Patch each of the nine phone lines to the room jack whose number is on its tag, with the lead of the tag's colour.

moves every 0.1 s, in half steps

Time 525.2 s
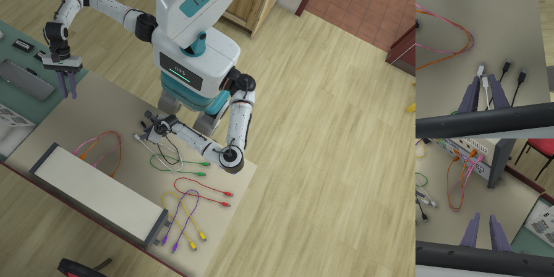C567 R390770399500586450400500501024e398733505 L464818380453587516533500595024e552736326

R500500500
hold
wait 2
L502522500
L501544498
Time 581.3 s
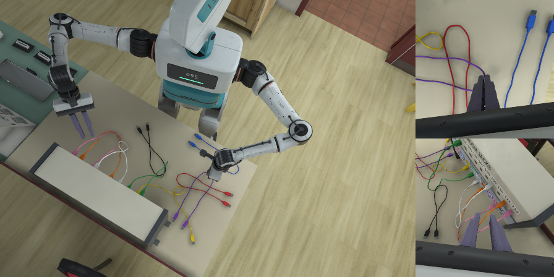C567 R414770356517587453406500467024e385732458 L546823337490599502527501596003e621731354

L551516553
L537524540
L525526527500500500533
L514518513
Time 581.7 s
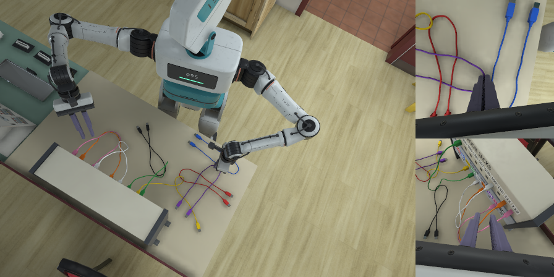C567 R414770356517587453406500467024e385732458 L554828346490599503527500596003e629734360

hold
hold
hold
hold
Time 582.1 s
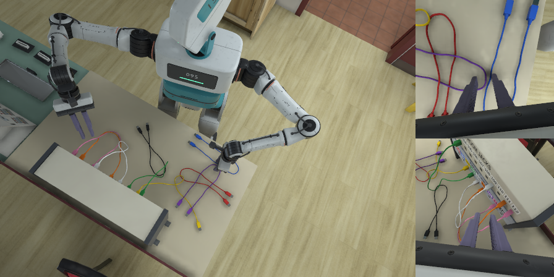C567 R414770356517587453406500467024e385732458 L555828346490599503527500596036e630734360

L500496500
L500478500e498482500
L500458500e501476504
L500438500
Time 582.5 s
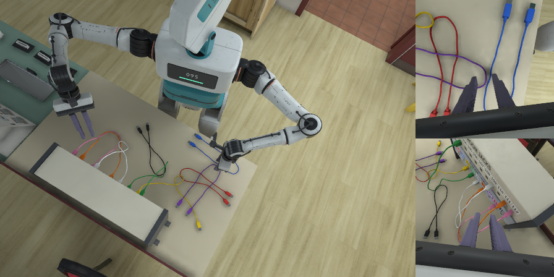C567 R414770356517587453406500467024e385732458 L555824346490599503527500596036e630731361

L500430500
L500438500
L500454500
L500474500
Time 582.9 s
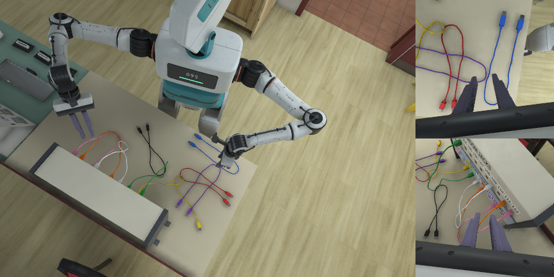C567 R414770356517587453406500467024e385732458 L555811346490599502527501596036e633727363

hold
hold
hold
hold
L500484484501486504488
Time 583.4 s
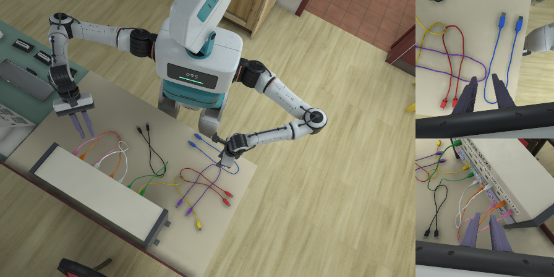C567 R414770356517587453406500467024e385732458 L555809346489599503526500596036e633727364

L501466465502470508500
L504452450501456512500
L504446443500444516500
L506444441499436519500e521490528
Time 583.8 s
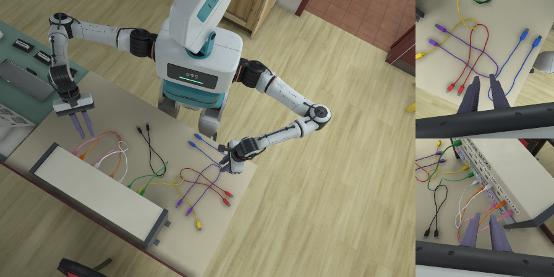C567 R414770356517587453406500467024e385732458 L555798335479598497490501599024e637726368

L504446441497432519500
L503448439494432518500
L505448439492432517500
L507446438490432517500
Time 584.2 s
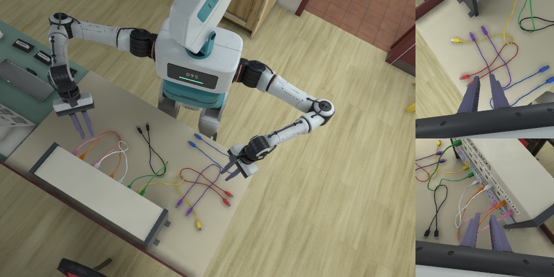C567 R414770356517587453406500467024e385732458 L557787322472594479442500581024e640724373

L509444438487434516500
L511444437486436512500
L511446437486440510500e490476492
L509452446487454507500
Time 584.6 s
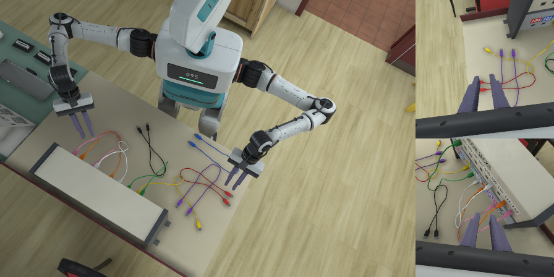C567 R414770356517587453406500467024e385732458 L559775308478588458412500547024e640721373

L509462461491468504500
L505480478495484503500
L502494491498494500500
hold
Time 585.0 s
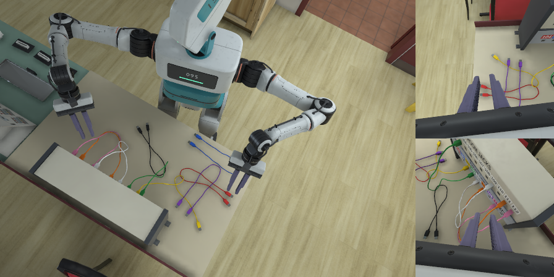C567 R414770356517587453406500467024e385732458 L560771304482587453407500537024e638719371

hold
B500500499
B500500491
B500500475
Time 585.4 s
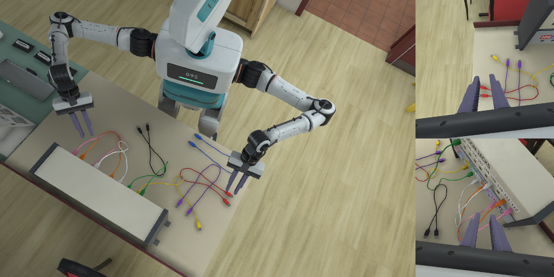C567 R413770358516587453405500468024e385732459 L557771303481587454408500539024e637719370

R499500502 L496500501 B500500458
R497500503 B500500445
L498500500500502500500 B500500438
R498500500 L498500500 B500500435
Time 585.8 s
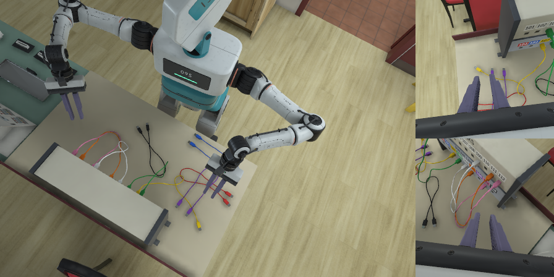C567 R399770379508587451401500485024e389732481 L532771300473587458416500554024e624719353

B500500437
B500500444
L502500500 B500500457
B500500473
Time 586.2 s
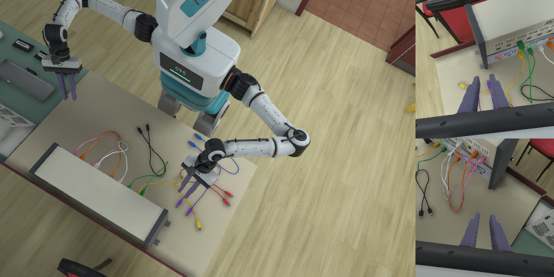C567 R390770399500586450400500500024e397732503 L510771301467587463426500567024e607719338

R503500497 L504500499
L504500499
R501500498
hold
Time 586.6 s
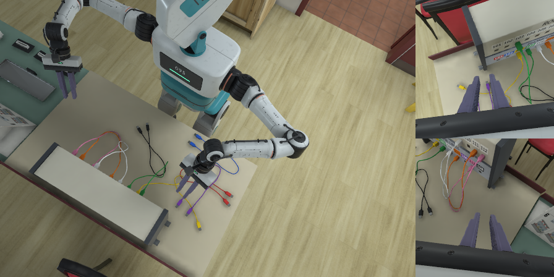C567 R391770399500587450400500501024e398732505 L509771301466587463426500567024e606719337

L498500500500498500500
L500500500
hold
hold
L500504500
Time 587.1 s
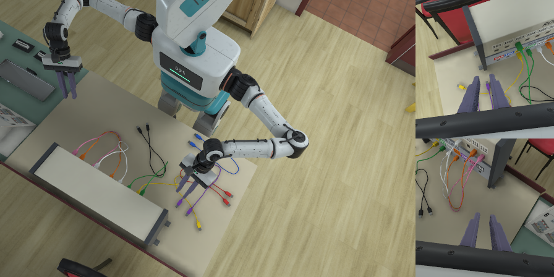C567 R390770399500587450400500501024e398732505 L509771301467587463425500567024e606719336

L500524500
L500550500
L498576500
L498596500
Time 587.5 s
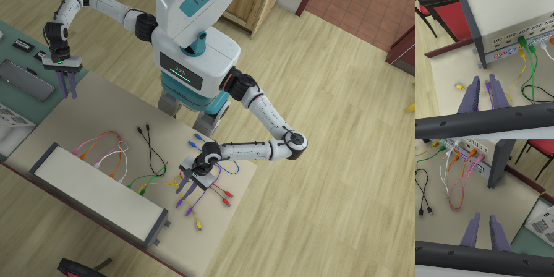C567 R390770399500587450400500501024e398732505 L509781301467587463425500567024e606722336

L498610500
L498612500e494530491
L500608500e489524490
L500598500
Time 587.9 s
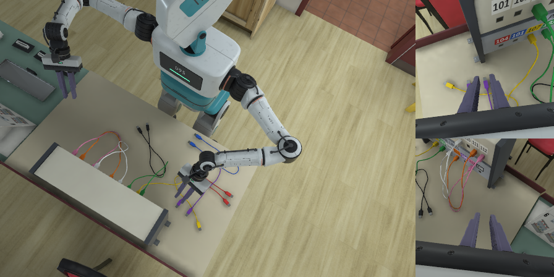C567 R390770399500587450400500501024e398732505 L509805300467587463425500567024e604729334

L500578502500502500500
L500556502
L500526500
L500508500
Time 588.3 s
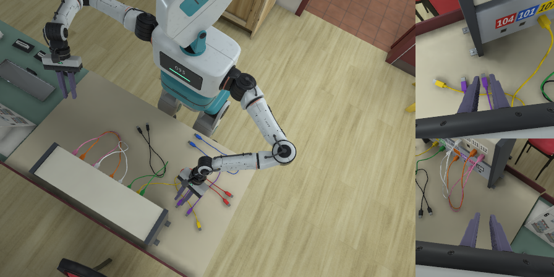C567 R390770399500587450400500501024e398732505 L509818301467587463426500567024e602733332

hold
hold
L502522501500488500500
L506544500500480500500
L506552500500484500500
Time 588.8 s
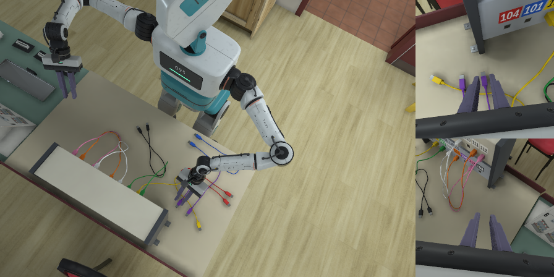C567 R390770399500587450400500501024e398732505 L509823301469587461421500562024e599736331

L504544499e486512493
L500526500
L500508500
hold
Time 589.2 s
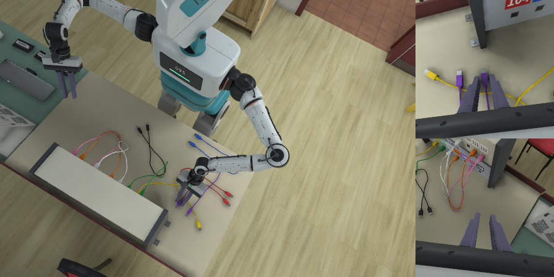C567 R390770399500587450400500501024e398732505 L510829301471587459419500559024e597738330

hold
L500502500500500500476
hold
hold
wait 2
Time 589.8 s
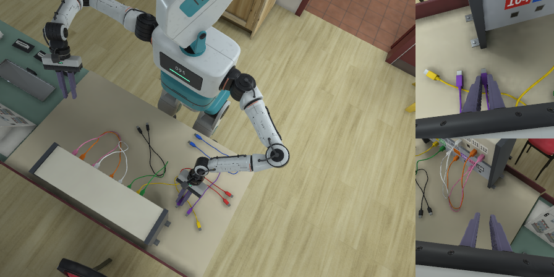C567 R390770399500587450400500501024e398732505 L510829301470586459419500559014e597738330

hold
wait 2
L513498519
L526486537
L528450536
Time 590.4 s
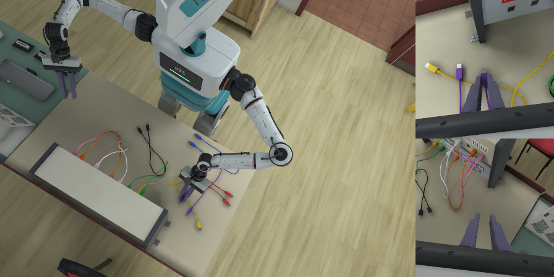C567 R390770399500587450400500501024e398732505 L513826306470586459419500559014e601738332

L521414528
L519394526
L517384527e537466526
L515382527500498500500e533464523
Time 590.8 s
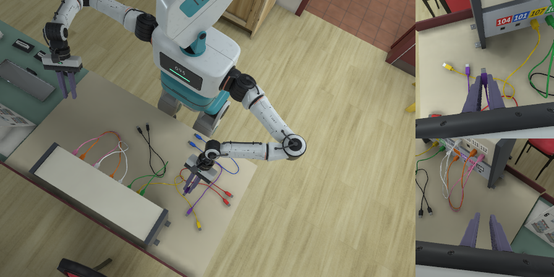C567 R390770399500587450400500501024e398732505 L517803312470586459419500559014e610732338

L504384526
L466400527502496500500
L427422529502496500500
L400442529500496498500
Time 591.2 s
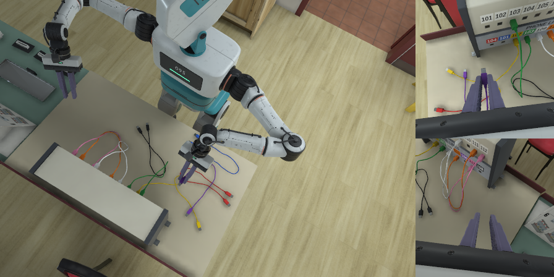C567 R390770399500587450400500501024e398732505 L508783318472587459418500557014e604723335

L392454531500496500500e370442461
L387466533500494502500e367450472
L387476535e367460486
L386484537500496502500
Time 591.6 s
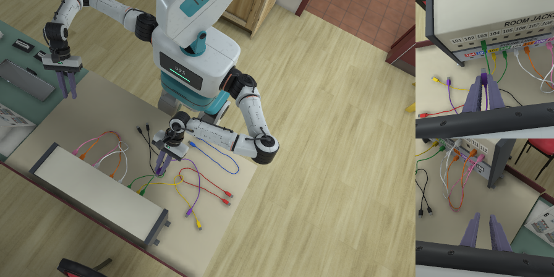C567 R390770399500587450400500501024e398732505 L483776325474587458415500553014e575712328

L384486538499496502500
L383490536498496500500
L387498527e385494525
L409520500500498502500e418510519
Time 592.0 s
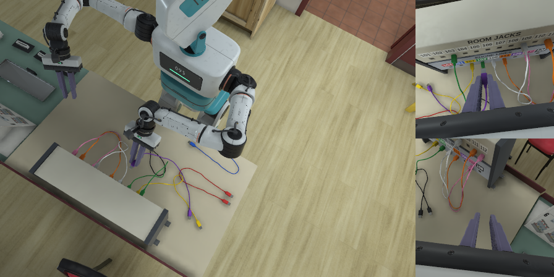C567 R390770399500587450400500501024e398732505 L459775331476587457414501550014e547709331

L435538473e452528506
L461542460e477532498
L479536464e491524496
L490520478e496510499
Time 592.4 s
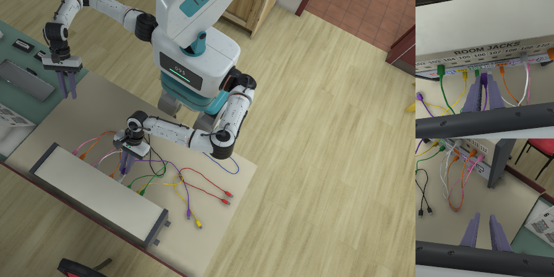C567 R390770399500587450400500501024e398732505 L451784324475587457413500550014e539715332

hold
L500500498
hold
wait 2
L495500487
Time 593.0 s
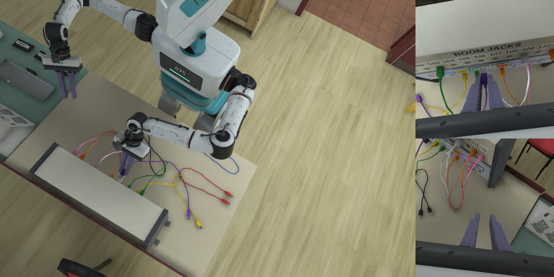C567 R390770399500587450400500501024e398732505 L451784324475586457413500550014e539715332

L489500474
L489502474
L491500482
L492498485
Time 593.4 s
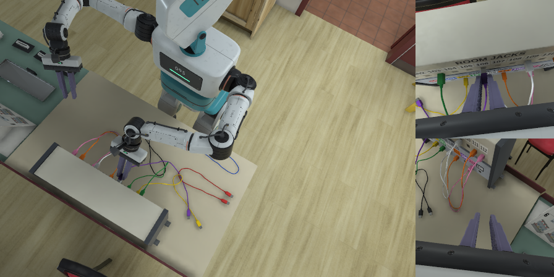C567 R390770399500587450400500501024e398732505 L449784319475587457413500550014e538716332

L490500486
hold
hold
hold
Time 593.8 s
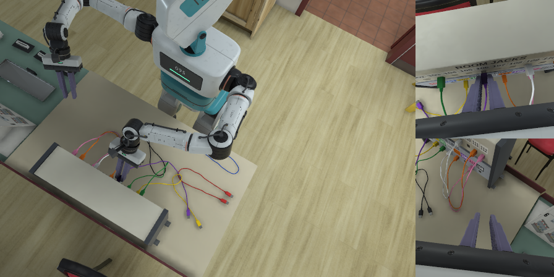C567 R391770399500587450400500501024e398732505 L448784317475587457413500550014e538717332

L495500489
L489502482
L488502476498498500500
L486502477497498503500
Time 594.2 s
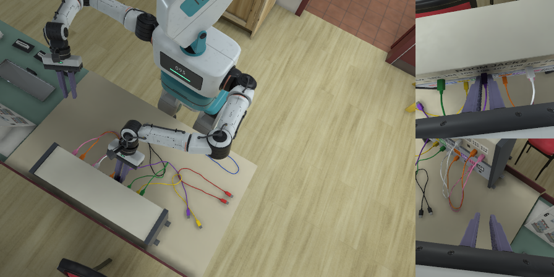C567 R391770400500587450400500501024e398732505 L447784316476587457413500550014e537717333

L488502478493500506500
L489502480
L495502489497500503500
L500500500500500500500
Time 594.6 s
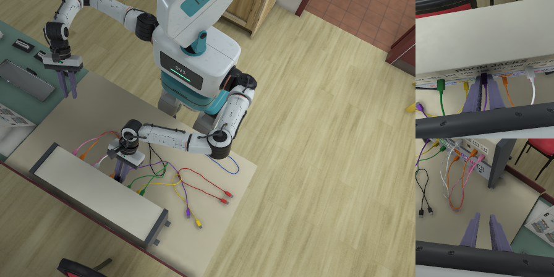C567 R391770400500587450400500501024e398732505 L447784316475586456413500550014e537717332

L500500502
hold
hold
L500500500502500500510
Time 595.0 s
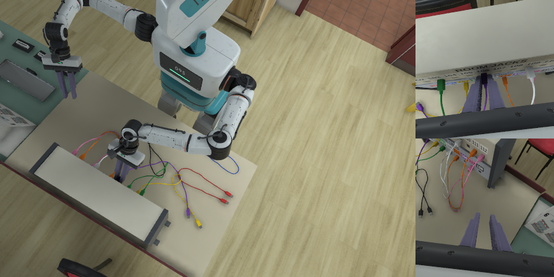C567 R390770399500587450400500501024e398732505 L447784316475586456413500550014e537717332

hold
hold
hold
hold
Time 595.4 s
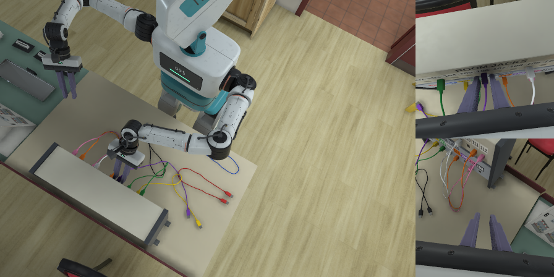C567 R390770399500587450400500501024e398732505 L447784316475587457413500550024e537717332

hold
L504486507
L511464518e509472504
L533448516498496500500
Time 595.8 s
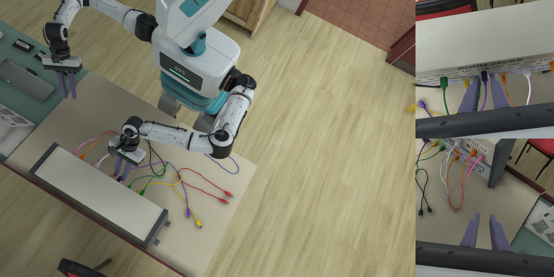C567 R390770399500587450400500501024e398732505 L449779318475586456413500550024e538715333

L565448504498492500500
L591462483499486502500
L608482460497480503500
L615504448496478501500e595498484
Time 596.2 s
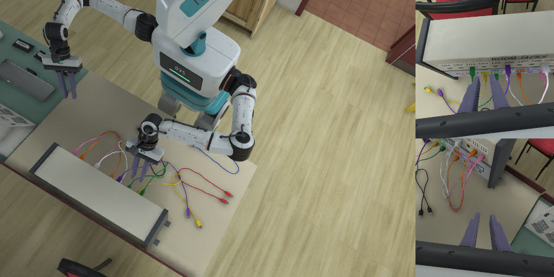C567 R390770399500587450400500501024e398732505 L469772313479585451408499539024e554710329

L618520443496476499500e592504489
L614532444494474500500e584516491
L608546448494472501500e577528493
L601562452494472501500e567534495
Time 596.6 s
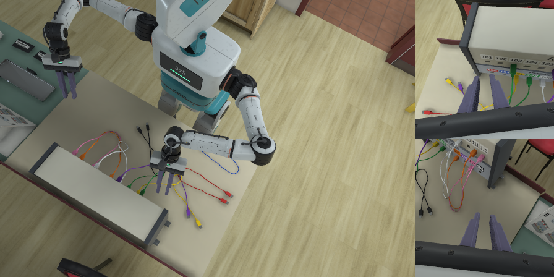C567 R390770399500587450400500501024e398732505 L493780302488582445402499521024e573714327

L593576454494474500500e551540497
L584586458494474500500e543542497
L576594464496476499500e528546497
L568596468496480499500e524544498
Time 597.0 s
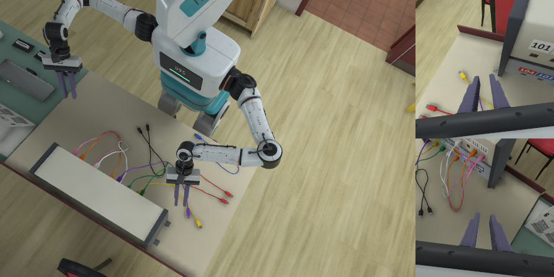C567 R390770399500587450400500501024e398732505 L511800293499580440400500502024e583723327

L564594469496482499500e520542499
L550582477496488499500e516538500
L524566490498494500500e500530498
L506544499
